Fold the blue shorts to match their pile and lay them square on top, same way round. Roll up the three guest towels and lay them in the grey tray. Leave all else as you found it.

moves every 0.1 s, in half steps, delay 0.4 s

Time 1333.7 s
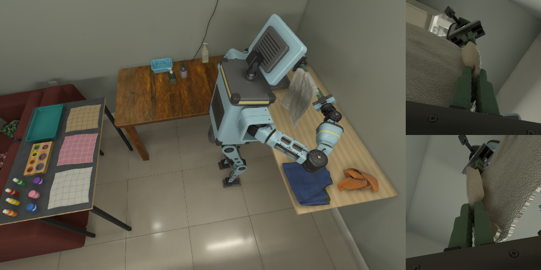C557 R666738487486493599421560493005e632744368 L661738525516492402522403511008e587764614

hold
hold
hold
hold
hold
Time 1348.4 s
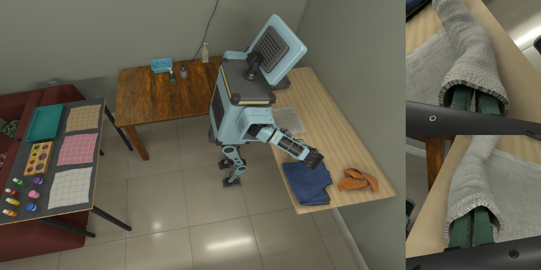C557 R630840482486549586582457537005e637759380 L625841520513549414424561523007e592757613

hold
R500500500500500500510
R500500500500500500507
hold
hold
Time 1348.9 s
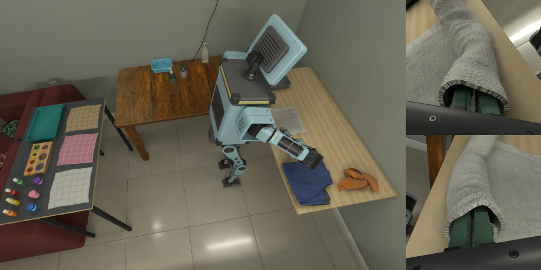C557 R629842482487552585582458538005e637760380 L624842520512552415424559525007e593757613

R500500500500500500497
hold
R500500500500500500503
hold
hold
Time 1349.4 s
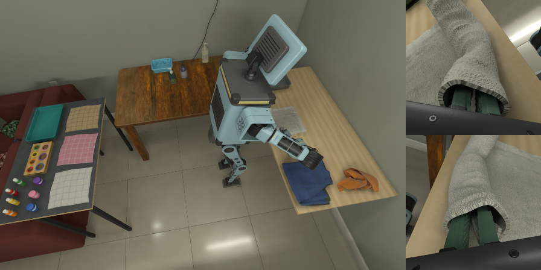C557 R629842482487552585582458538009e636760380 L624842520512552415424559525007e593757613

R500498494
R502496490
R502494487
R502492485
R503492482
